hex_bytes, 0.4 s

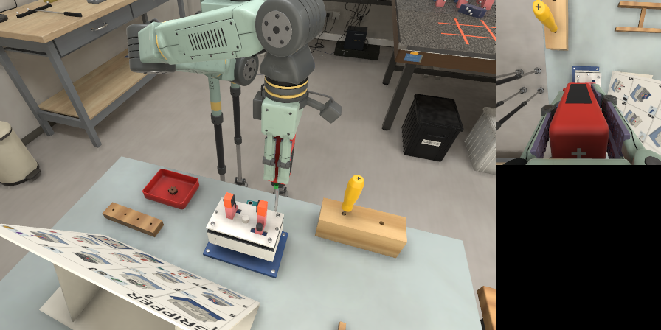R 54 368 383, 1 100 -1, -30 -1 -95, 41. Base. Camera 631, -1 70 72, 100 2 0

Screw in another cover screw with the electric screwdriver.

47A7C37C77F77FF83BBBE800800800
